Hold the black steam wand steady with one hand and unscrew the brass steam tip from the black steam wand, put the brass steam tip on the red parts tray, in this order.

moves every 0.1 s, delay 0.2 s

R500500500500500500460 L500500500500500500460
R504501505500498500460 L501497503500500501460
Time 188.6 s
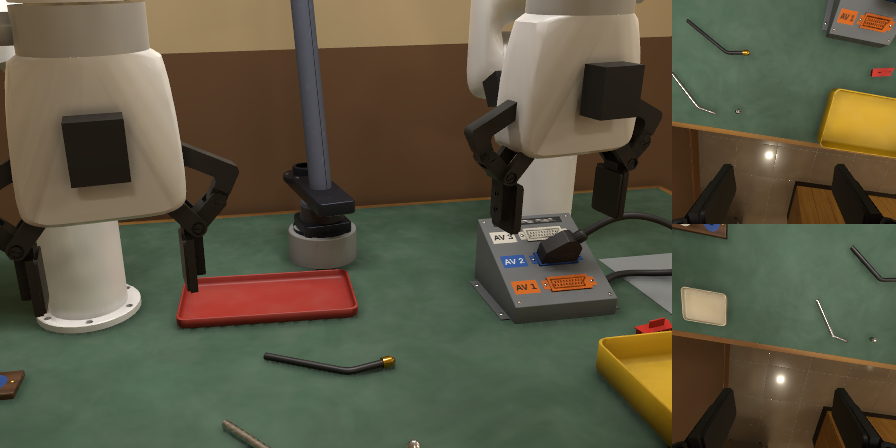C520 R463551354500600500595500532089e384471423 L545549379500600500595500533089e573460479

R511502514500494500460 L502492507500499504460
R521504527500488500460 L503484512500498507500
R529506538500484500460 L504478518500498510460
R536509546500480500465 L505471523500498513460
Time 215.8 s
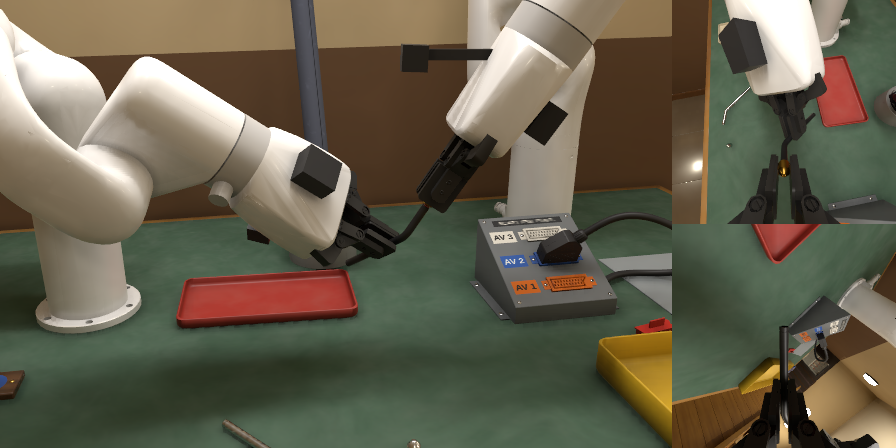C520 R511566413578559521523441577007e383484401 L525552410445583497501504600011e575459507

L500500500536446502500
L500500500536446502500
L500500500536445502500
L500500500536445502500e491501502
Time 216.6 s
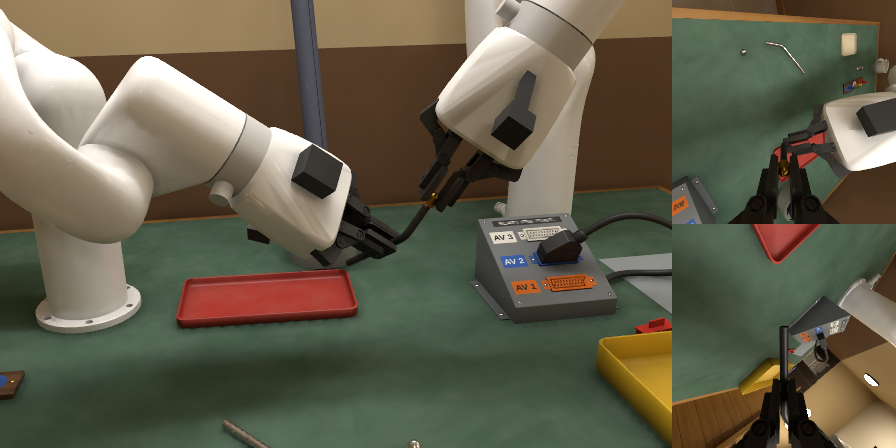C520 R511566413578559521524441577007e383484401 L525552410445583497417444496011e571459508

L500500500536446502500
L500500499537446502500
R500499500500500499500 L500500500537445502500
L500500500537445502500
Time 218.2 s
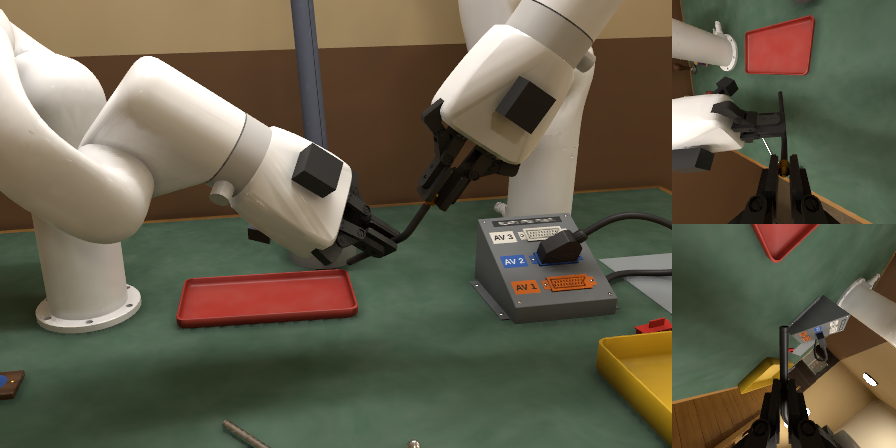C520 R511566413578559522523441577007e383484400 L525551410445583497582555517011e560462511

hold
hold
L501500500500500500510
hold
hold
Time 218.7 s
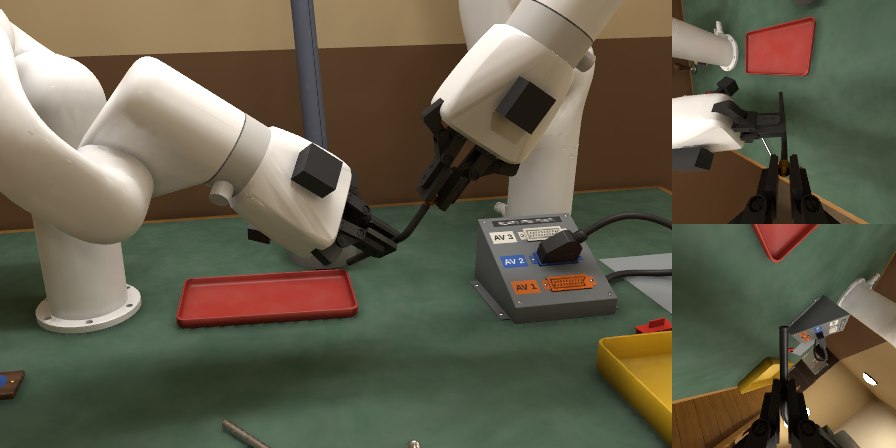C520 R511566413578558521523441577007e383484400 L525551410445583498582555518011e560462510

hold
hold
hold
L499500500492511500500
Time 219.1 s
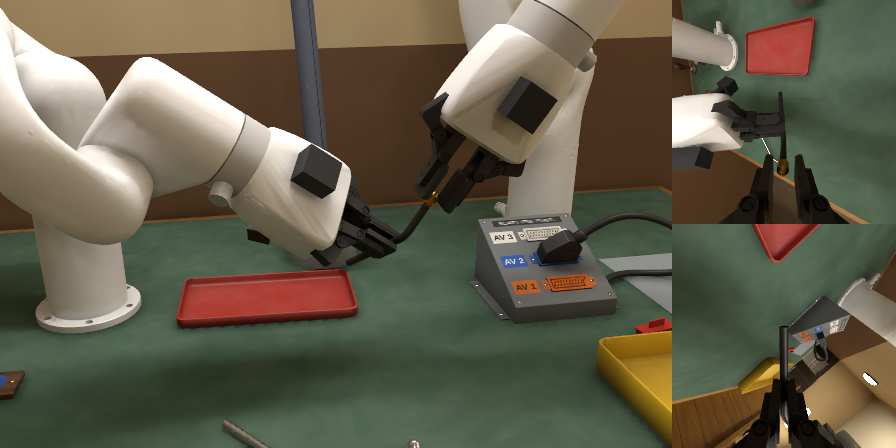C520 R511566413578559521523441577007e383484400 L525551410445583497582555518021e560462510

L498501500479531499500
L499502500469547499500
L499502500465553498500
L500500500464555498500
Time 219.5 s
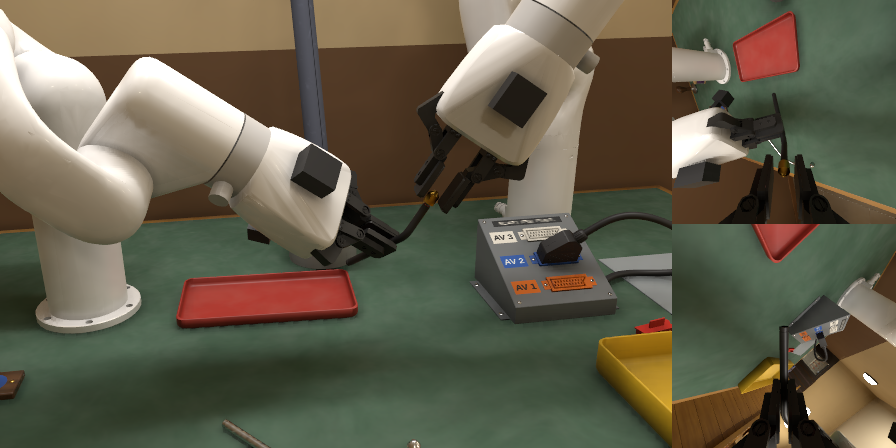C520 R511566413578559521523441577007e383484400 L525551410445583497583555496021e561461510

L499500500464555498500
L501500499464554499500
L500500500463555499500
L500500501463555499500
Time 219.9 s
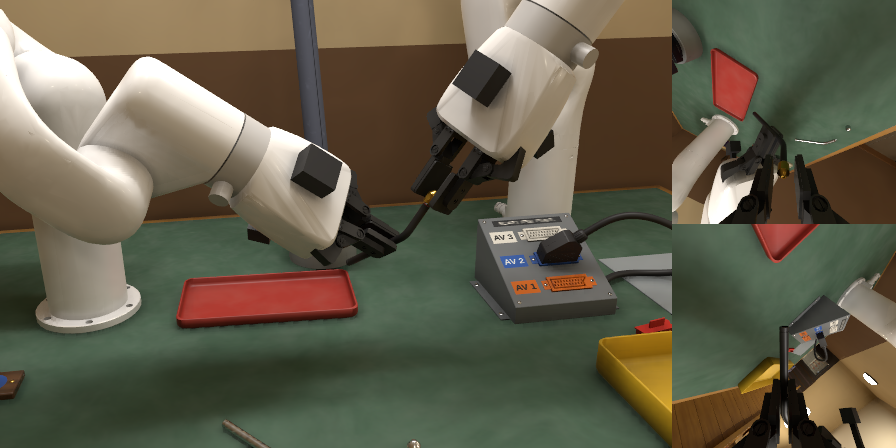C520 R511566413578558521523441577007e383484400 L525552409445583498544527414021e565460509

L500500500464555498500
L500500500464554498500
L500500500464554498500
L500500501463555499500
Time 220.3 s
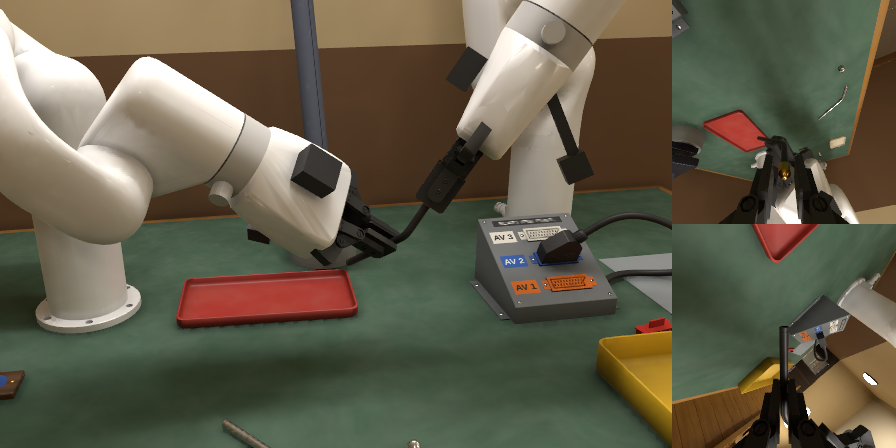C520 R511566413578559521523441577007e383484400 L525552409445583498472479406021e568460509

L500500500464554499500
L500500499464554498500
L500500500464554498500
L500499500464554498500
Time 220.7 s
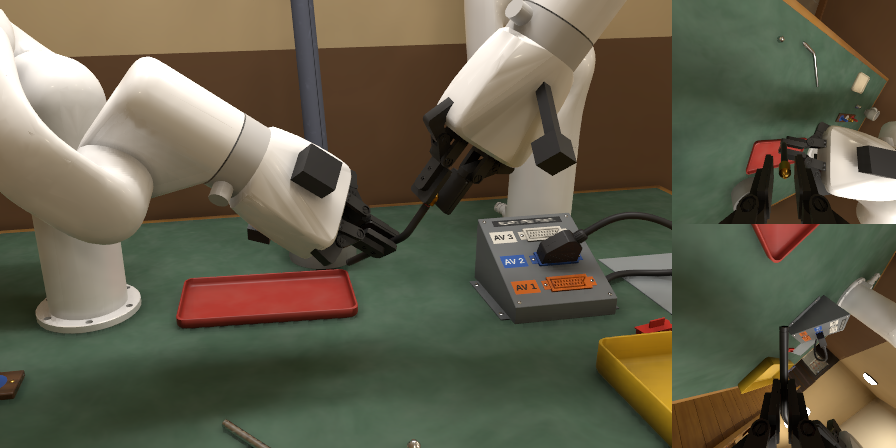C520 R511566413578559521523441577007e383484400 L525552410444583498421446469021e570459508

L500500500463555499500
L500500500463555499500
L501501500464554498500
L500500500464554498500
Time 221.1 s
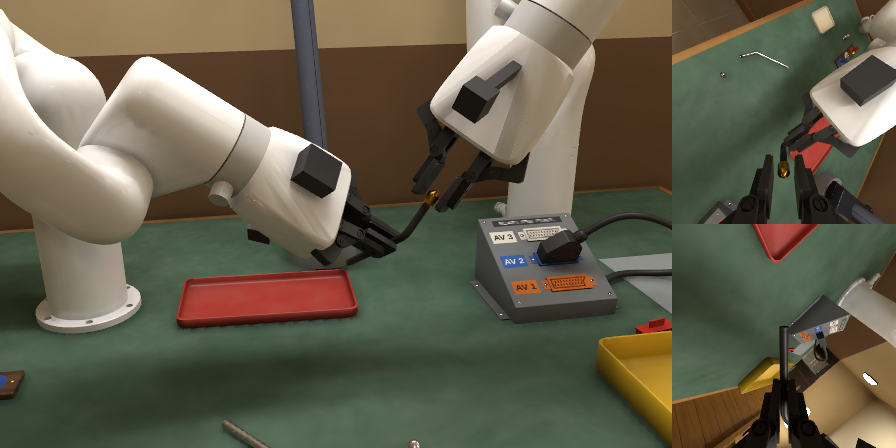C520 R511566413578559521523441577007e383484400 L525552410444583497430455556021e573459508

L499500500464554498500e502500499
L500500500472543499479
L500500500485523499500
hold
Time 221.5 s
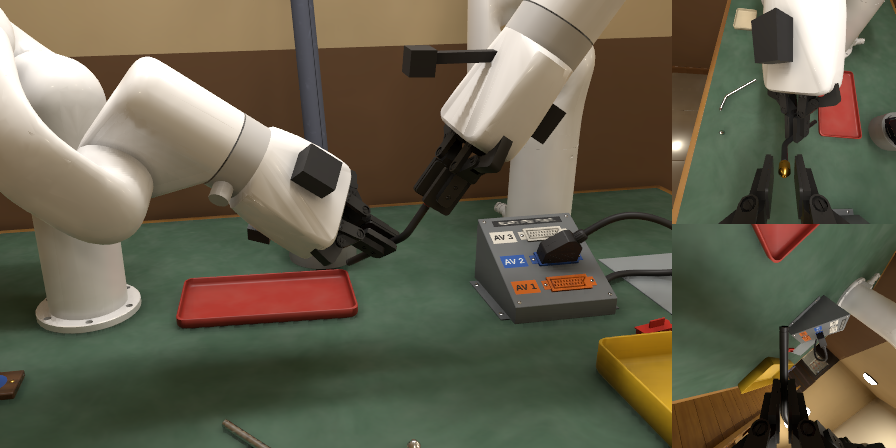C520 R511566413578559521523441577007e383484400 L525552409445583497482491598021e575459507

hold
L500500500500500500500
hold
hold
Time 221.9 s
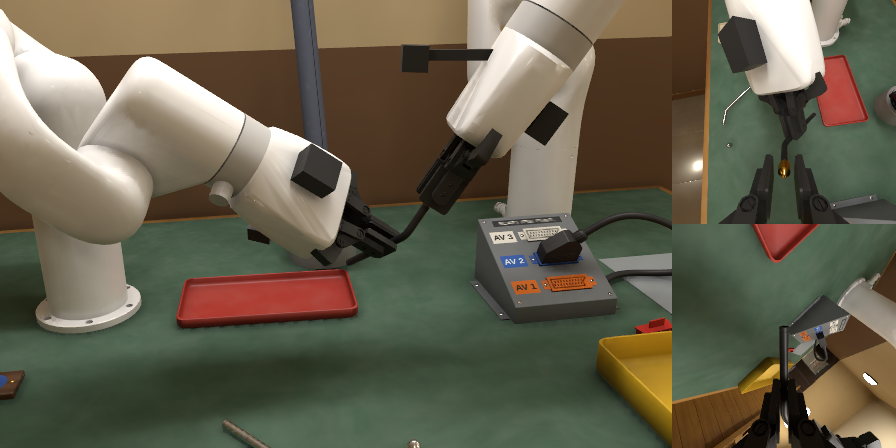C520 R511566413578559521523441577007e383484400 L525552409445583497502505600020e575459507

hold
hold
hold
L500500500507489500500
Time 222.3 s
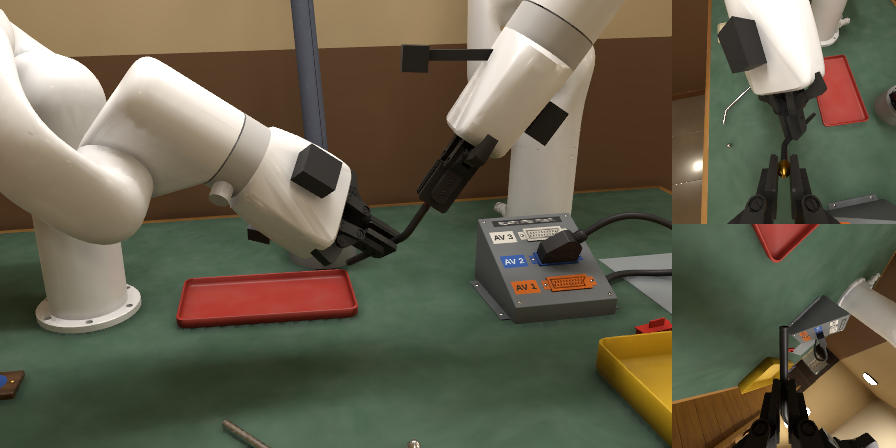C520 R511566413578559521523441577007e383484400 L525552410445583497502505600011e575459507

L500500500521469501500
L500499500531453502500
L500499500536446502500
L500499500536445502500
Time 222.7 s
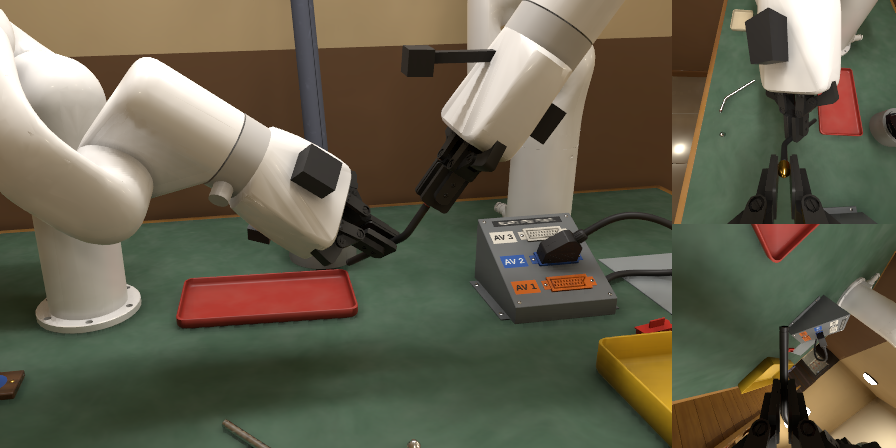C520 R511566413578558521523441577007e383484400 L525552410445583497477488596011e574459507

L500500500536446502500
L500500500536446502500
L500500500537445502500
L500499499537445502500
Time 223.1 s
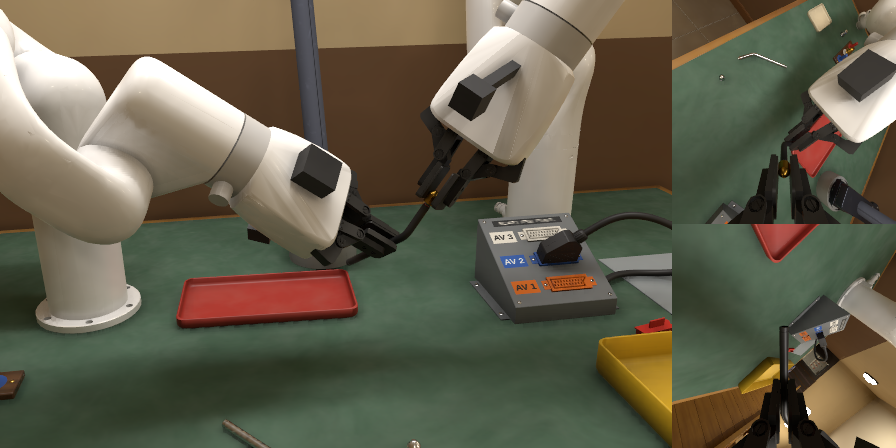C520 R511566413578559521523441577007e383484400 L525552410445583497423450540011e572459508

L500500500536446502500
L500500500536446502500
L500500500536446502500
L500500500536446502500
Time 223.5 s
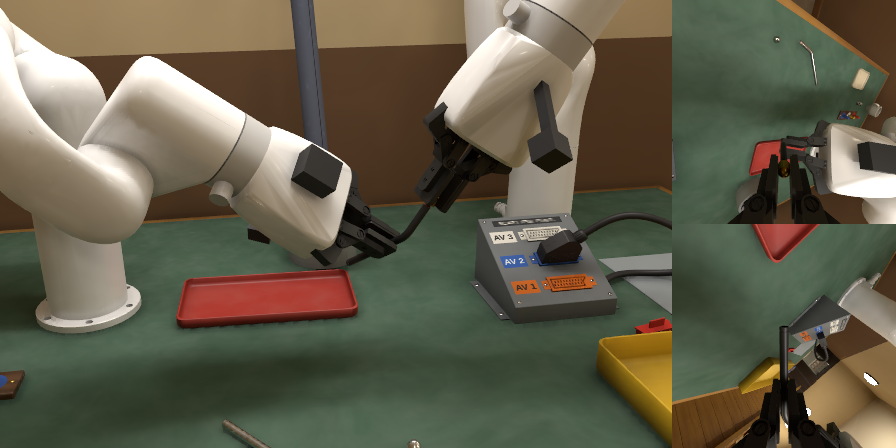C520 R511566413578559521524441577007e383484401 L525552410445583497427450453011e570459508

L500500500536445501500
L500500500537445501500e490502502
L501500500536446502500
L501500500536445502500
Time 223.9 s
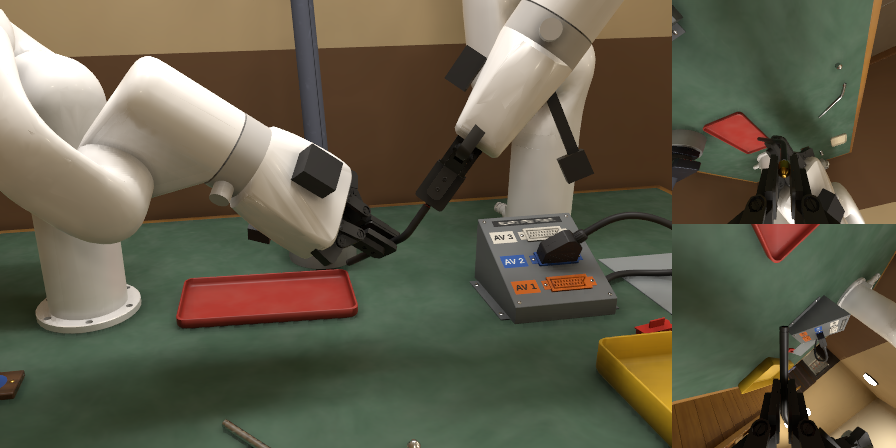C520 R511566413578559521523441577007e383484400 L525551410445583497486487402011e568460509

L501500500537445502500
L500500500537446502500
L501499500537446502500
L501499500537445502500
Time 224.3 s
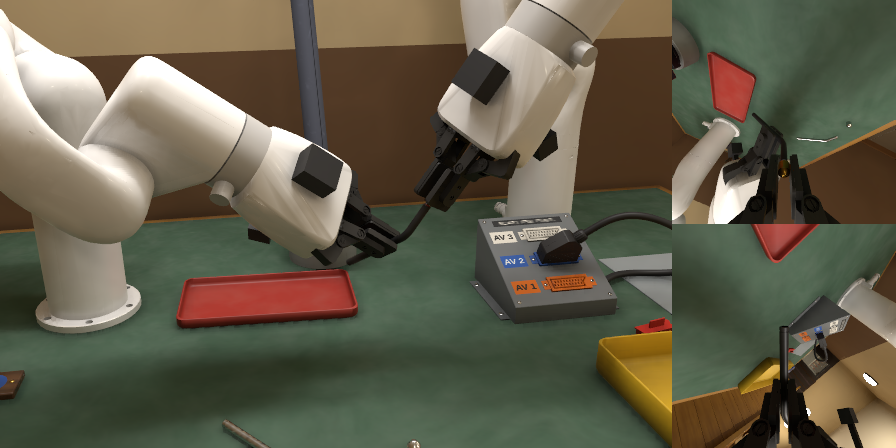C520 R511566413578559522523441577007e383484400 L525551410444583497555534424011e564461510

L501498500537445502500
L501498500529457501500
L500499500515477500500
hold
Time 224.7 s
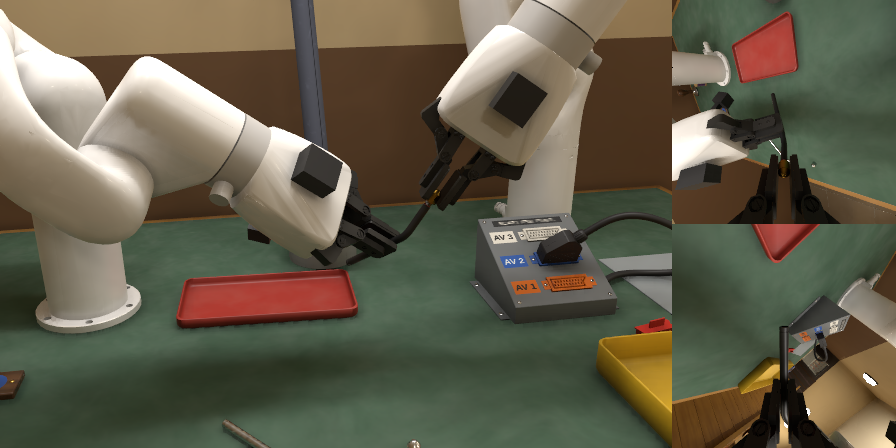C520 R511566413578559521523441577007e383484400 L525551410444583497583556504011e562461510

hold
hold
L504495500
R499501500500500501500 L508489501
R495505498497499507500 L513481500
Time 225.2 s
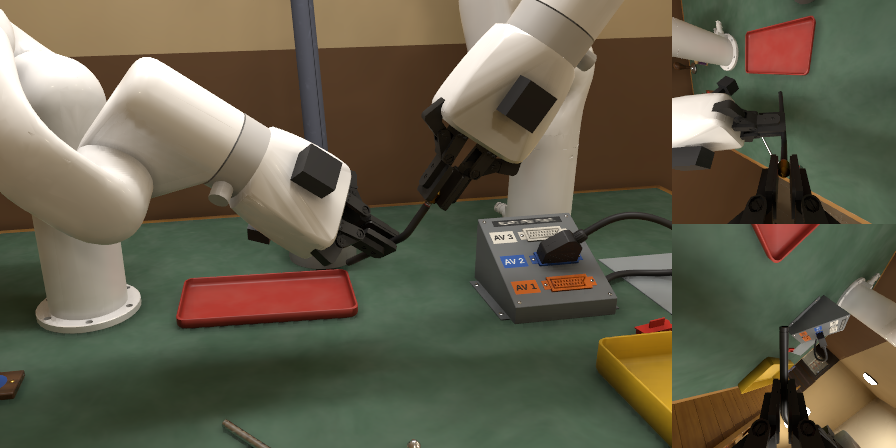C520 R511566413578558521523441577007e383484400 L525551410445583497582555518011e561461511

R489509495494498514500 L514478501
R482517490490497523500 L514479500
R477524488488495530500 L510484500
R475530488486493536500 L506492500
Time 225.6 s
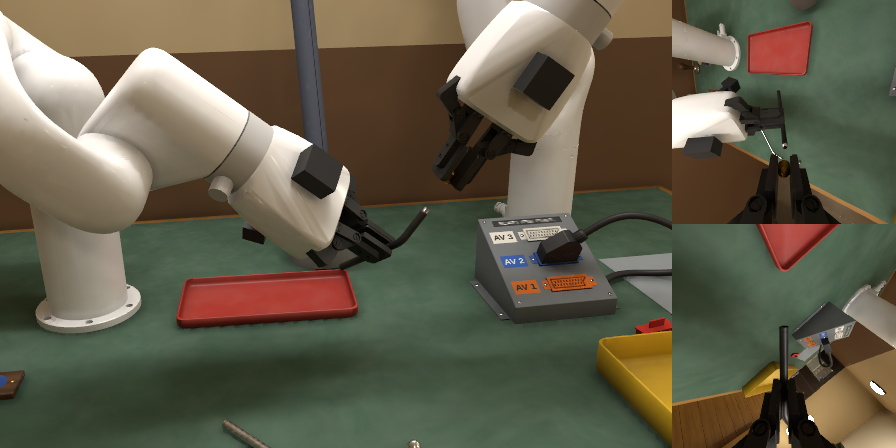C520 R509568412573566520527446580007e380485403 L529545410445583497582555517012e559462514

R477533489485493539500
R481537492486492540500 L500500500
R485538494488493537500
R490536495492495525500
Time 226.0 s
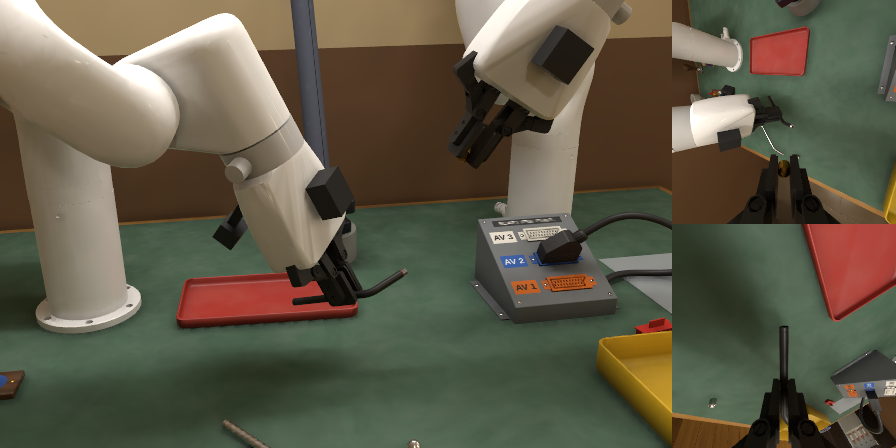C520 R500579408535593510538476589007e385479405 L532541410445583497582555517011e559463515

R495530497
R498521497
R499512500500500499521
R500505500
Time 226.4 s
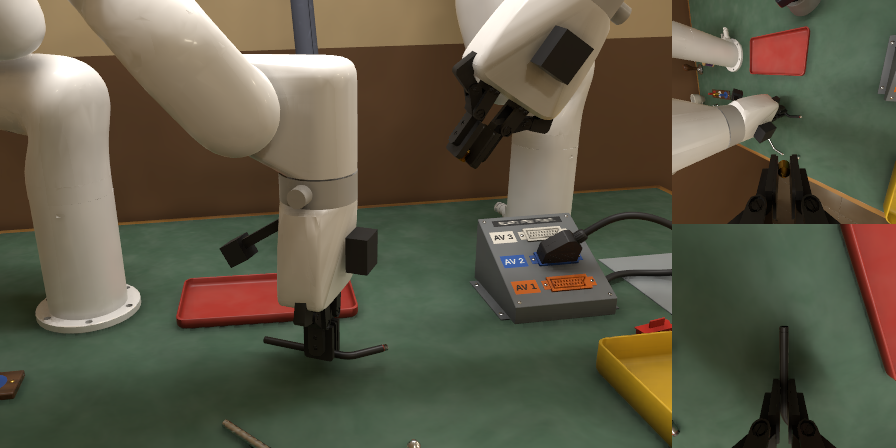C520 R495593406499600500536500593007e413468405 L532541410445583497582555517011e559463515

hold
hold
hold
hold
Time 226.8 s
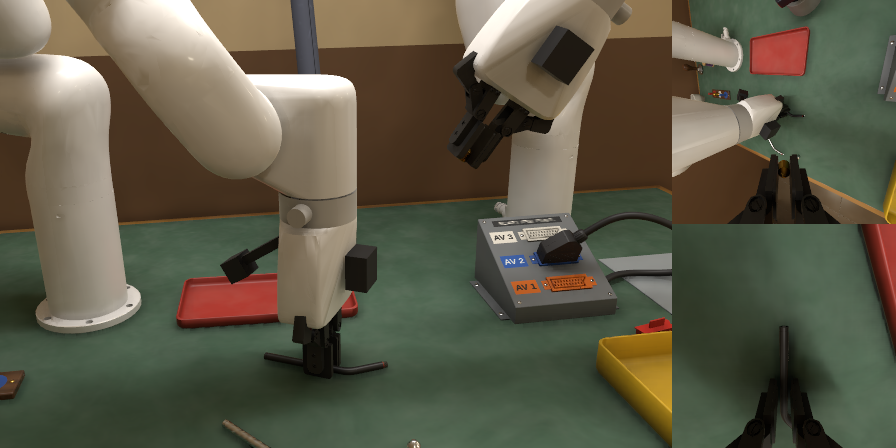C520 R495596406500600500536500593013e416468405 L532541410445583497582555517011e559463515

hold
hold
R499490500 L493501505497505498500
R499477500 L484503510494511496500
R497461498500502500500e460505505 L471506518489520493500
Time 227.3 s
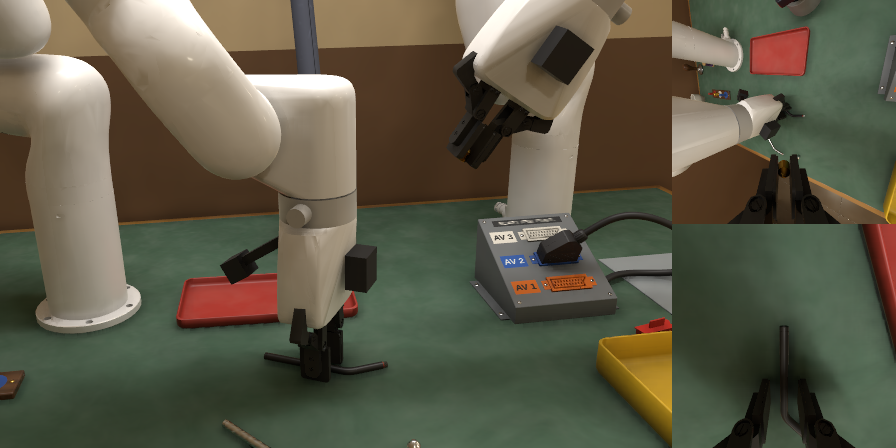C520 R495596406500600500536500593028e416468405 L532541410445583497582555517011e559463515

R494450495500504500540e449512503 L464508523486526491500
R487442489500508501540e442517504 L457510528484531489500
R481441484500511501540e445520508 L455513529484533488500e498508520
R474447480500513501540e450521512 L455515529486534488500
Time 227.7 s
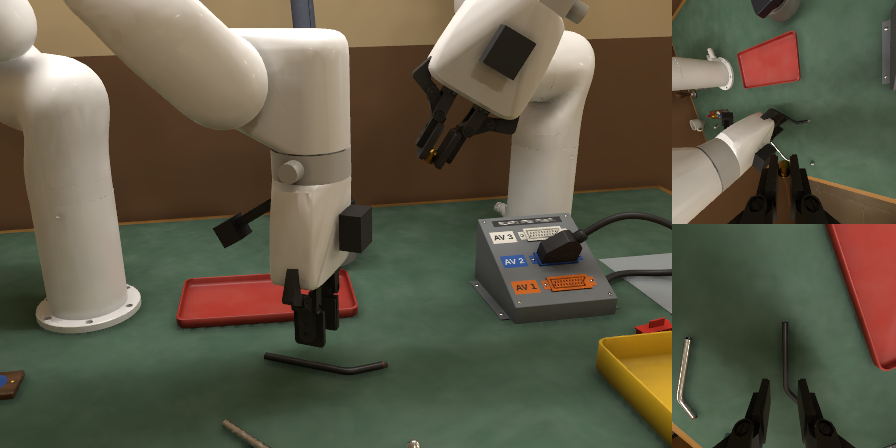C520 R494583405501600500538500593028e401470407 L522543416451587499587549490011e558465520

R470456477501512501540 L455517529487535489500
R471468478501510501540 L456520528488536489500
R477480483501507502540 L457523527489537489500
R486490491500504502532 L459527526491537489500
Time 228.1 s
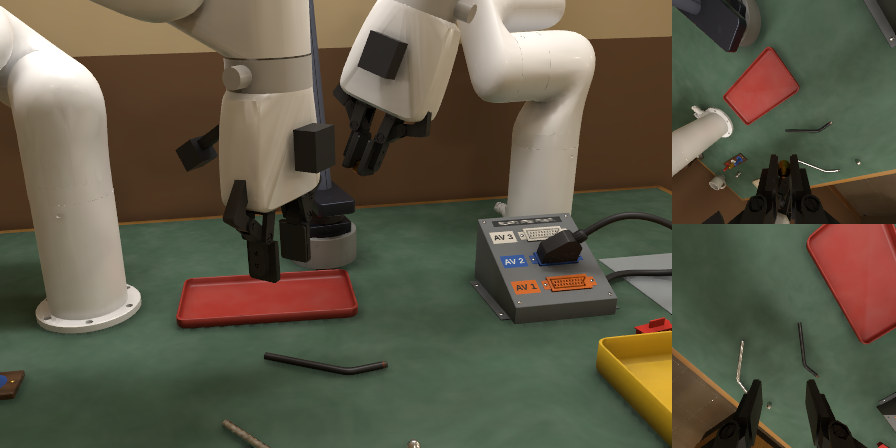C520 R485562398501600500552500586048e380479411 L505548427466594500577528443011e559467526

L462531525493537490500
L465538523494537490500
L469541519495537490500e488493454
L475544516496533492500e477501467
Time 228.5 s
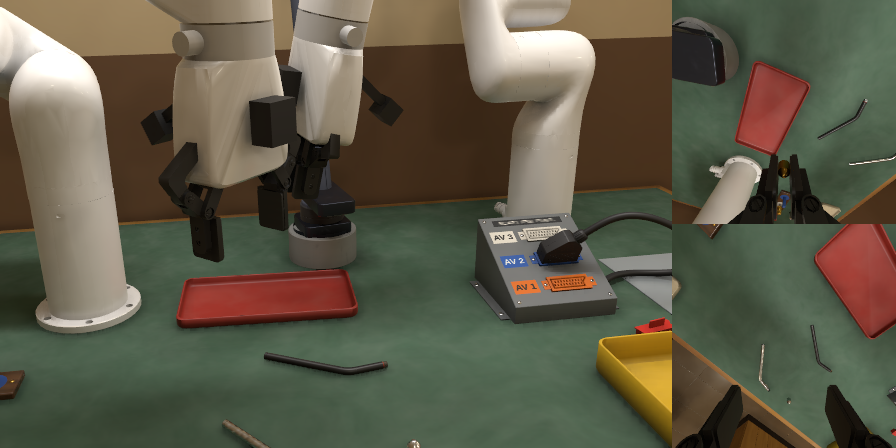C520 R479557393500600500557500582084e374482415 L488559438482598502541510409011e558464518

L480545511498529494500
L489541507499518496500
L496533501500508499500
L501519499
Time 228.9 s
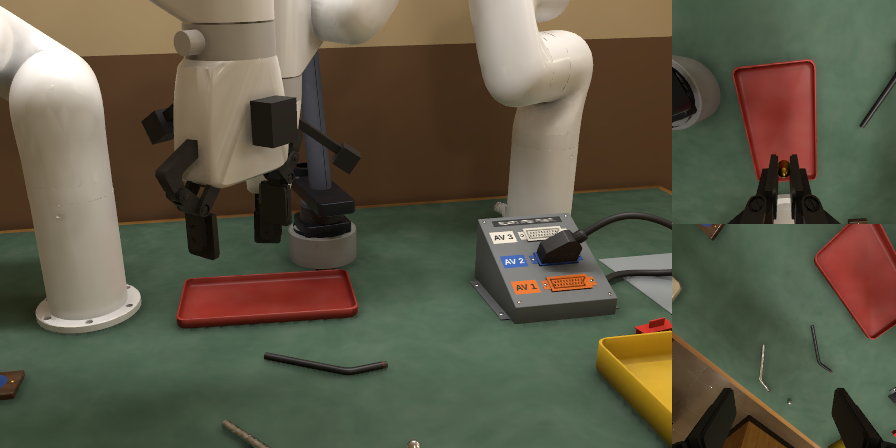C520 R479557393500600500557500582089e375481415 L478576445496600503496503400011e549464505

L502509498
hold
hold
hold
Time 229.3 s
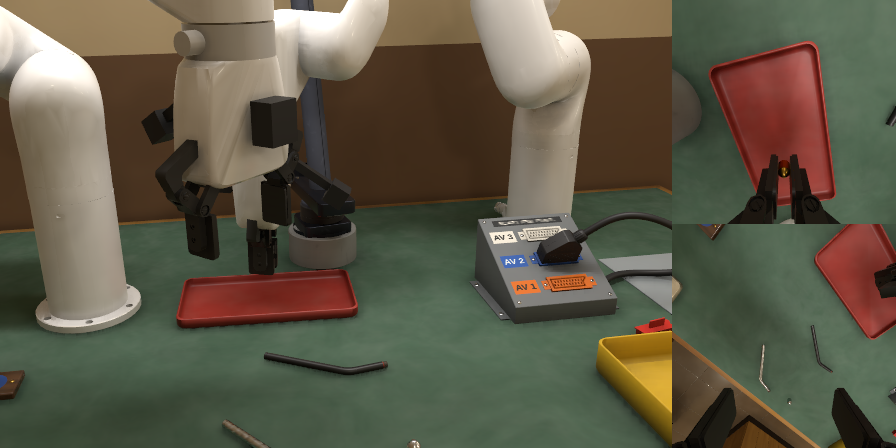C520 R479557393500600500557500582089e375481415 L476585445497600503489503401011e542468506

hold
hold
hold
L501500499
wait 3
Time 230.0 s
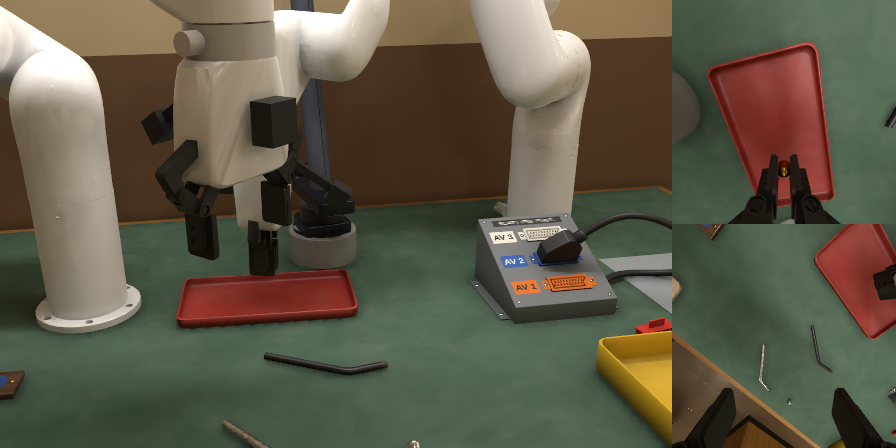C520 R479557393500600500557500582089e375481415 L477585445497600503489503401011e542468506

L500508500
L500516500
L500522501
L500520500
L500516500
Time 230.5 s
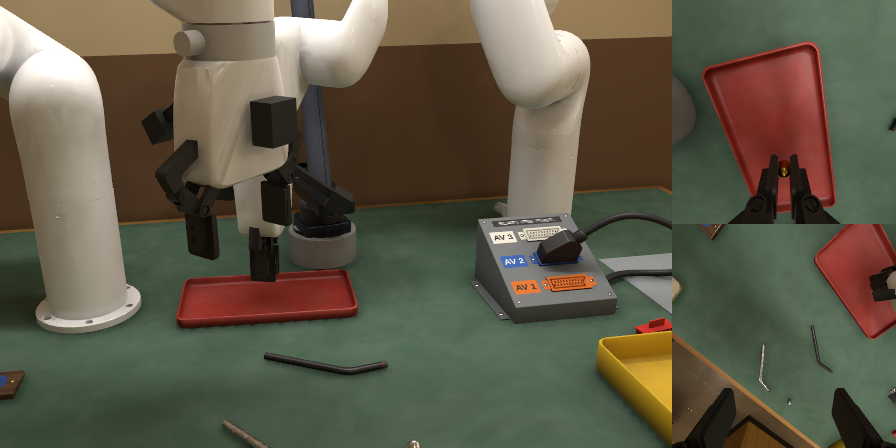C520 R479557393500600500557500582089e375481414 L477587445497600503489503401011e539469506

L500510500499500500510
hold
L500501500
hold
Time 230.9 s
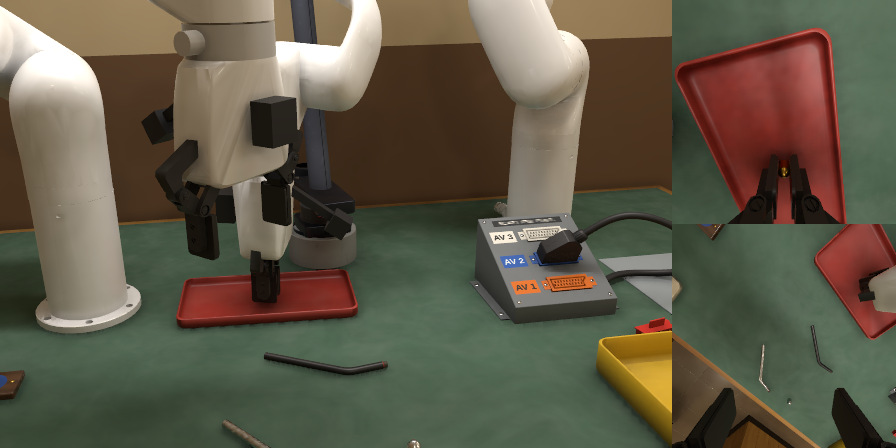C520 R479557393500600500557500582089e375481415 L477594445497600503489503401011e535472507

hold
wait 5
L499500501
hold
hold
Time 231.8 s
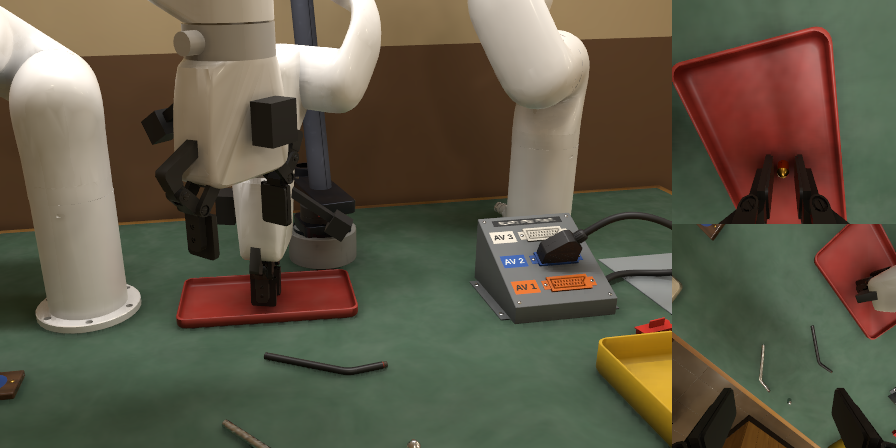C520 R479557393500600500557500582089e375481415 L477595445497600503489502401021e535472507

hold
L500497500
L500494500
L500488499e510493496
L501482499500500500540
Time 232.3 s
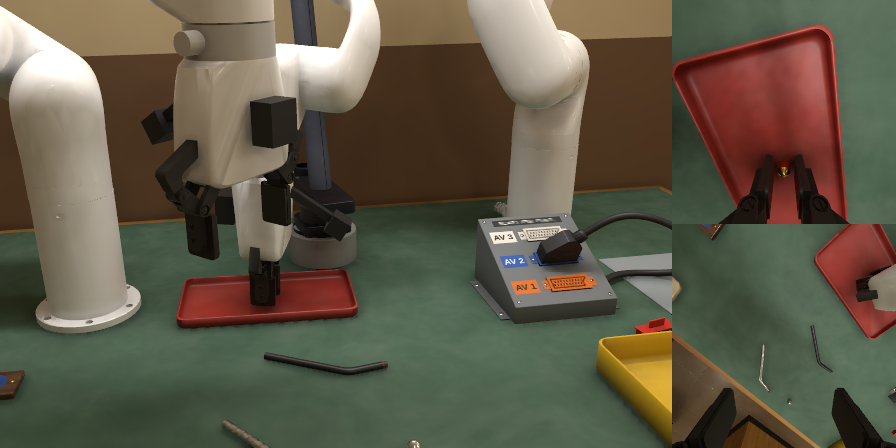C520 R479557393500600500557500582089e375481414 L477595445497600503489502401021e535472507

L501470499500500500540
L501461500501500500540
L501455498500500500540
L502456498500500499540
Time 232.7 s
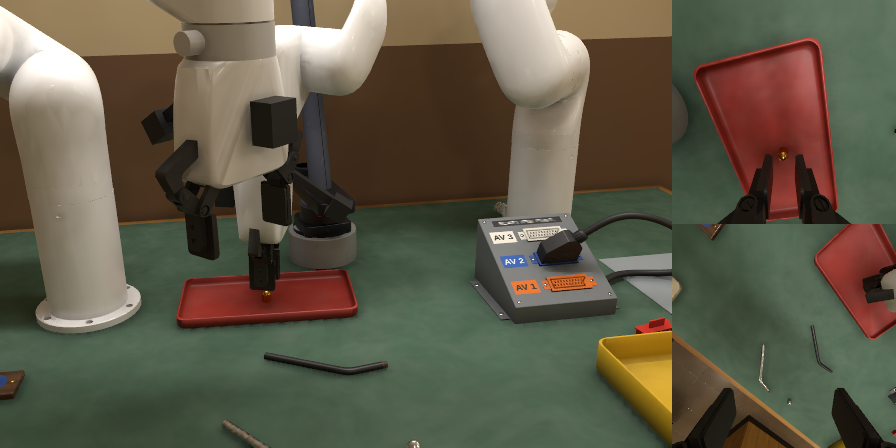C520 R479557393500600500557500582089e375481415 L477587445497600503489502401025e541468506

L501464499500500499540e527488490
L501473499500500499539
L501486500
L500494501
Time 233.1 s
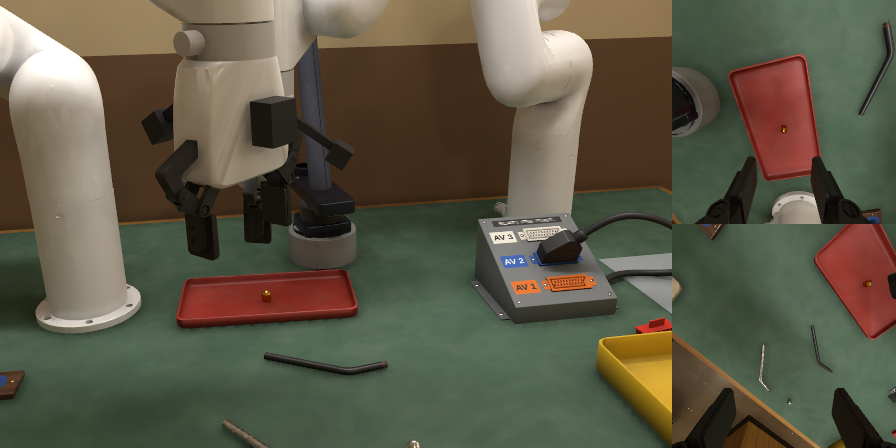C520 R479557393500600500557500582089e375481415 L477571444496600502489502401059e553462503

hold
hold
hold
hold
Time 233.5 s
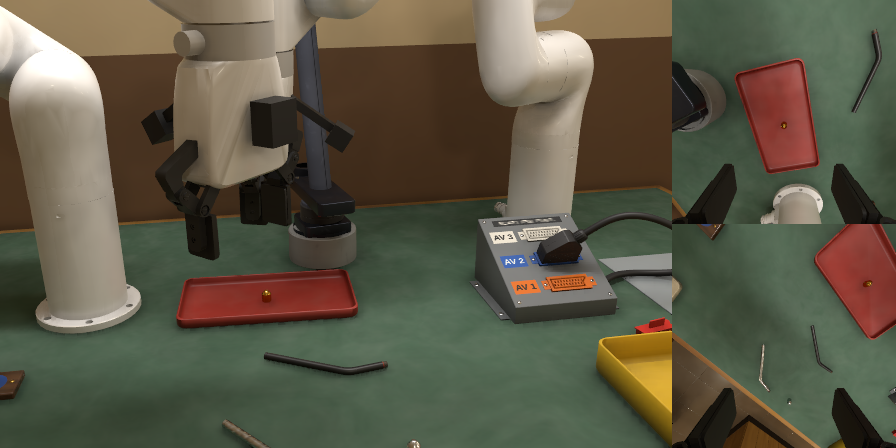C520 R479557393500600500557500582089e375481414 L478567444497600503489502401089e556461502

hold
hold
hold
hold
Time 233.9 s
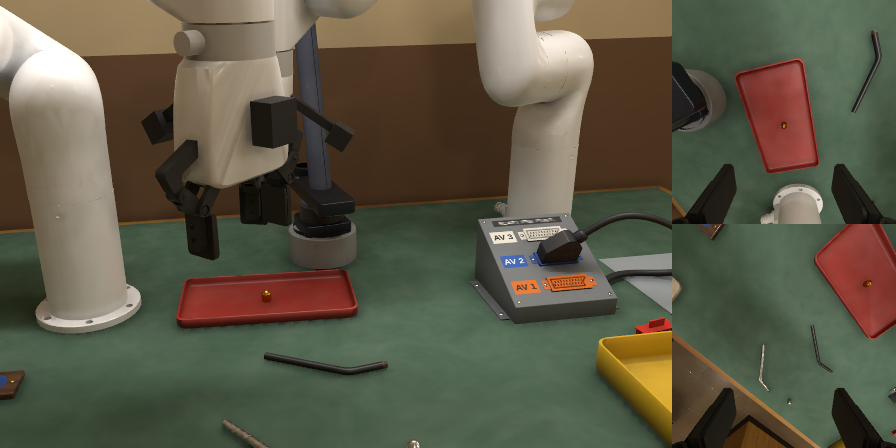C520 R479557393500600500557500582089e375481414 L478567444497600503489502401089e556461502

hold
hold
hold
hold
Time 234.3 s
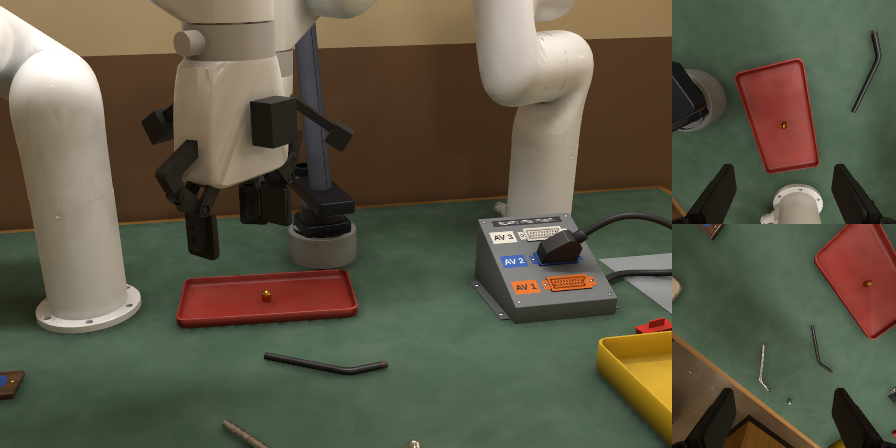C520 R479557393500600500557500582089e375481415 L478567444497600503489502401089e556461502

done
